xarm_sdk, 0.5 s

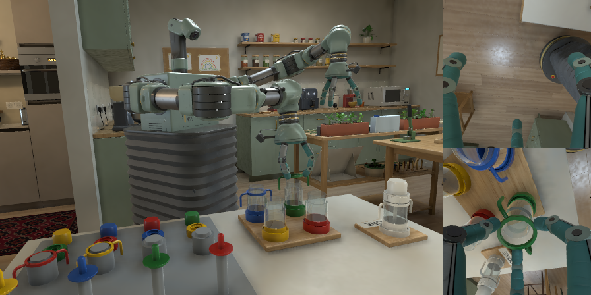R 508 -33 138, 13 -11 -99, 5 99 -10, 53, tips 0 -35 146, 30 16 146, -29 17 146. L 526 340 336, 0 0 -100, 0 -100 0, 142, tips 0 82 147, 71 -41 147, -71 -41 147. Base. Camera 858 -842 373, -60 78 -17, 80 60 -4
right.set_servo_cartesian([508.0, -32.6, 138.4, -174.2, 8.0, 177.8])
right.set_gripper_position(315)
right.move_thumb(0.0, -34.6, 146.1)
right.move_index(30.1, 16.5, 145.8)
right.move_middle(-29.4, 17.2, 145.8)
left.set_servo_cartesian([526.2, 340.2, 336.0, 179.9, 0.1, 0.0])
left.set_gripper_position(850)
left.move_thumb(0.0, 82.0, 146.6)
left.move_index(71.1, -41.0, 146.5)
left.move_middle(-71.1, -41.0, 146.5)
base.move(0.0, 0.0, 0.0)

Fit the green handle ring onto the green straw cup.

right.set_servo_cartesian([507.5, -33.5, 132.7, -174.1, 7.9, 178.9])
right.set_gripper_position(227)
right.move_thumb(0.0, -24.6, 143.2)
right.move_index(17.8, 8.9, 141.8)
right.move_middle(-16.6, 10.8, 141.8)
left.set_servo_cartesian([526.1, 340.0, 336.0, 180.0, 0.0, 0.0])
